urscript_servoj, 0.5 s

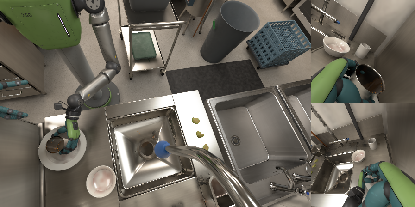R joints 69 49 -39 125 75 -83 105, 487 -99 341, 3 79 -61, 93 -25 -28, 96, tips 15 -12 123, 21 106 124, 4 106 125, -13 107 122, -28 104 102. L joints 31 5 -43 93 -4 -44 105, 636 -108 110, 39 -85 -36, -91 -41 -1, 66, tips 16 -6 124, 21 -86 125, 4 -88 125, -12 -89 121, -28 -87 110. Camera 799 205 882, -28 25 -93, 33 93 15
servoj([1.2032, 0.8541, -0.6754, 2.1740, 1.3003, -1.4423, 1.8306]) # right
rq_move(0) # right
set_thumb([0.015, -0.012, 0.123]) # right
set_index([0.021, 0.106, 0.124]) # right
set_middle([0.004, 0.106, 0.125]) # right
set_ring([-0.013, 0.107, 0.122]) # right
set_little([-0.028, 0.104, 0.102]) # right
servoj([0.5467, 0.0887, -0.7493, 1.6245, -0.0613, -0.7617, 1.8333]) # left
rq_move(79) # left
set_thumb([0.016, -0.006, 0.124]) # left
set_index([0.021, -0.086, 0.125]) # left
set_middle([0.004, -0.088, 0.125]) # left
set_ring([-0.012, -0.089, 0.121]) # left
set_little([-0.028, -0.087, 0.110]) # left

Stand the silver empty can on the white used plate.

servoj([0.5425, 0.0651, -0.7538, 1.5970, -0.0741, -0.7291, 1.8489]) # left
rq_move(119) # left
set_thumb([0.016, -0.027, 0.123]) # left
set_index([0.021, -0.074, 0.125]) # left
set_middle([0.004, -0.081, 0.124]) # left
set_ring([-0.012, -0.086, 0.121]) # left
